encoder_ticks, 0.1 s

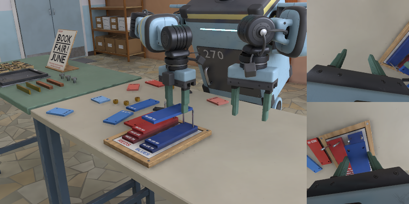R joints 121 -6 -96 62 -82 88 -105, 530 83 107, 0 -1 -100, 12 99 -1, 55. L joints 120 54 -89 98 94 -95 -128, 519 313 136, 1 0 -100, 13 -99 0, 66. Torso joints 422. Base. Camera 1211 630 434, -68 -65 -33, -68 74 -5
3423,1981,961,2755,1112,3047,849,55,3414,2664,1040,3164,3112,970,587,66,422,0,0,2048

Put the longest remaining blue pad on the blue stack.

3421,1968,963,2733,1112,3050,809,40,3414,2664,1040,3164,3112,970,587,66,422,0,0,2048
